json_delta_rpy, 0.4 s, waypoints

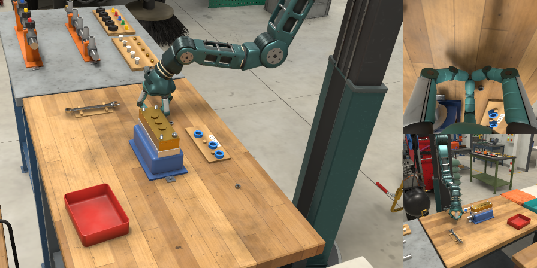R 514 39 11, -1 0 -100, -99 12 1, 8, tips 0 -12 136, 11 6 136, -10 6 136. Base. Camera 582 1321 807, -14 -82 -55, -99 10 9

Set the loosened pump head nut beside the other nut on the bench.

{"arm": {"position": {"x": 0.2, "y": -0.4, "z": -12.3}, "rotation": {"roll": -0.1, "pitch": -0.3, "yaw": 0.1}, "thumb": {"thumb_x": 0.0, "thumb_y": -0.5, "thumb_z": -0.6}, "index": {"index_x": 0.0, "index_y": 0.0, "index_z": -0.1}, "middle": {"middle_x": 0.0, "middle_y": 0.0, "middle_z": -0.1}}, "base": {"forward": -0.1, "left": 0.0, "turn_left": 0.0}}
